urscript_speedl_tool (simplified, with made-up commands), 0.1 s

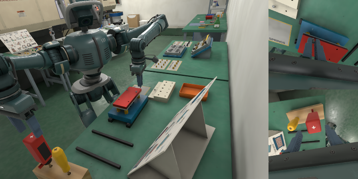R -341 313 325, 1 100 0, -94 0 35, 62. L -2 405 723, 0 100 1, -32 1 -95, 8. Base. Camera 565, -4 52 85, 100 9 0

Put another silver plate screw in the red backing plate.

right: speedl(in_tool([0.000, 0.000, 0.000, 0.00, 0.00, 0.00]), a=5)
right: rq_move(112)
left: speedl(in_tool([-0.062, 0.216, -0.027, 0.00, 0.00, 0.00]), a=5)
left: rq_move(241)
set_base([0.000, 0.000, 0.00])
